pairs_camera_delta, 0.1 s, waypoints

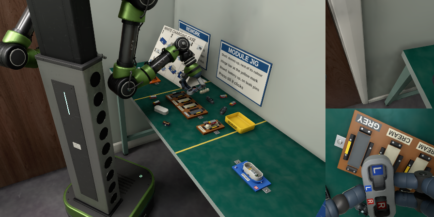R 151 -88 1305, 4 85 52, -82 -27 50, 26, tips 0 -22 129, 12 21 130, -12 22 130. L -430 -308 1554, -12 3 99, 99 -8 12, 126, tips 0 75 145, 12 -74 147, -12 -74 147. Base. Camera 1551, 1 -83 -55

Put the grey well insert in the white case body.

R: position x=+57 y=+41 z=-57 rotation rx=+2.0 ry=+30.0 rz=+6.2 grip=-15 thumb thumb_x=+0 thumb_y=+7 thumb_z=-5 index index_x=+0 index_y=-7 index_z=-3 middle middle_x=+0 middle_y=-7 middle_z=-3 | L: position x=+0 y=+0 z=+0 rotation rx=-0.1 ry=+0.0 rz=+0.3 | base forward=+0 left=+0 turn_left=+0.0
